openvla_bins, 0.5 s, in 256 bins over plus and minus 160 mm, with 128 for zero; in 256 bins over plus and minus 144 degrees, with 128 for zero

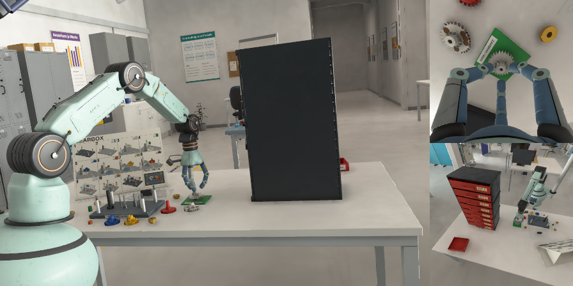R -77 172 1575, 12 98 16, 15 -17 97, 33, tips 0 -24 146, 21 12 147, -21 12 146. Base. Camera 472, -12 -98 -16

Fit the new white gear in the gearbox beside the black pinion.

129 138 130 128 128 128 58 128 128 128 128 128 128 128 128 128 128 128 128
